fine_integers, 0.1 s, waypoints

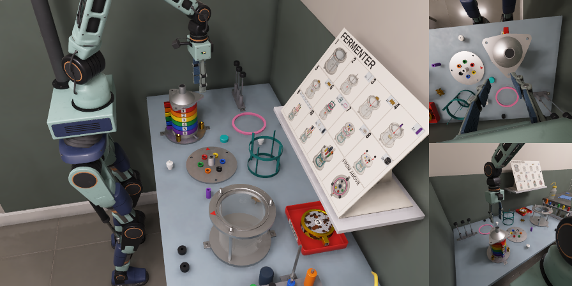R 428 37 255, -1 0 -100, -17 99 0, 56. Base. Camera 235 -1204 1065, 15 73 -67, 98 -20 0
42822,3662,25538,2622,-31188,58,5634,0,0,0

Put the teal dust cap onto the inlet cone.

46762,1595,21784,4932,-30961,95,6258,-25,-15,-1
